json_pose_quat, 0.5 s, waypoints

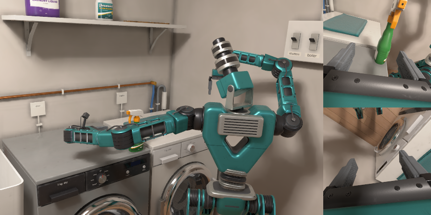R 343 52 312, 0 0 -100, 0 100 0, 94. L 147 595 120, 70 -71 -10, -71 -71 4, 94. Camera -1232 241 627, 96 7 -26, 9 -100 4
{"right": {"position": [0.343, 0.052, 0.312], "rotation": [0.000, 0.000, 1.000, 0.000], "gripper": 0.094}, "left": {"position": [0.147, 0.595, 0.120], "rotation": [0.272, 0.690, -0.270, 0.613], "gripper": 0.094}}

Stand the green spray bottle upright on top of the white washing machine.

{"left": {"position": [0.122, 0.590, 0.094], "rotation": [0.273, 0.682, -0.307, 0.605]}}
